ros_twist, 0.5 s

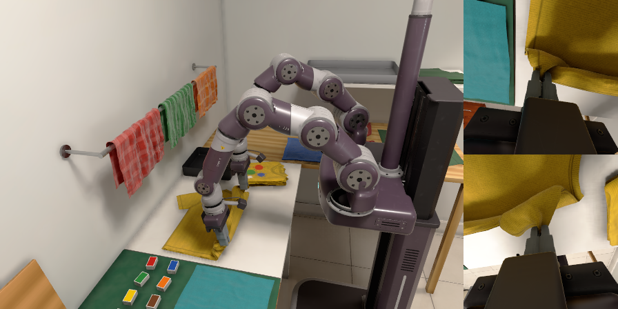R 426 -18 864, -10 -1 -99, -1 -100 1, 4. L 429 243 823, -18 0 -98, 0 -100 0, 6. Base. Camera 156 988 1565, 26 -84 -48, -96 -27 -5

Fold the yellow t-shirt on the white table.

right_twist: {linear: {x: 0.098, y: -0.001, z: -0.068}, angular: {x: 0.00, y: 0.09, z: 0.00}}
right_gripper: {position: 0.001}
left_twist: {linear: {x: 0.050, y: 0.000, z: -0.032}, angular: {x: 0.00, y: 0.15, z: 0.00}}
left_gripper: {position: 0.007}
cmd_vel: {linear: {x: 0.000, y: 0.000}, angular: {z: 0.000}}
